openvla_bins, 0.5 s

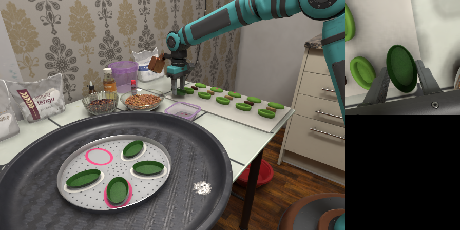R 28 -115 1090, 1 88 47, -65 36 -67, 45. Camera 449, -2 -89 -46

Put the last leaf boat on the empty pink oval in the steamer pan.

92 129 58 128 128 128 101
